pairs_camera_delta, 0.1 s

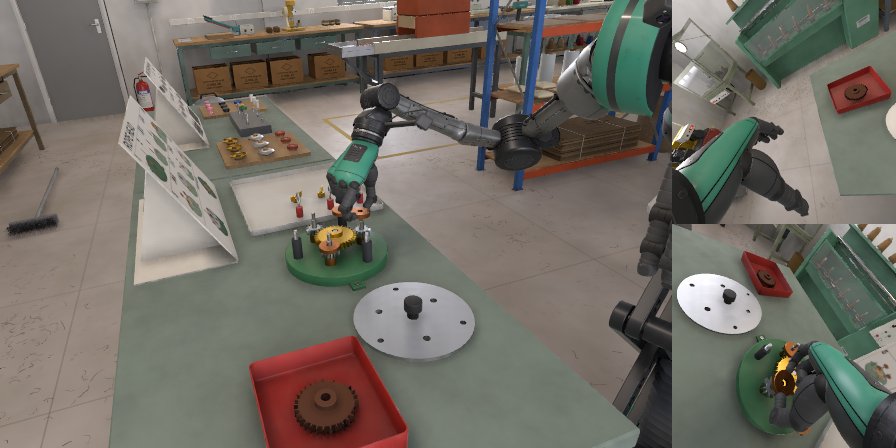R 44 -15 882, 6 88 48, -58 42 -70, 20, tips 17 23 107, 17 70 107, 6 45 62, -10 43 56, -22 42 50. L 290 12 388, 6 89 46, 77 -33 54, 96, tips 15 12 123, 21 -106 124, 4 -106 125, -13 -107 122, -28 -104 102. Camera 468, -6 -89 -46

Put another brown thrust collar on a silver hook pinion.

R: position x=+1 y=+14 z=+7 grip=-15 thumb thumb_x=+1 thumb_y=+10 thumb_z=-3 index index_x=+1 index_y=-9 index_z=-3 middle middle_x=+0 middle_y=+0 middle_z=+0 ring ring_x=+0 ring_y=+0 ring_z=+0 little little_x=+1 little_y=-1 little_z=+1 | L: position x=+0 y=+0 z=+0
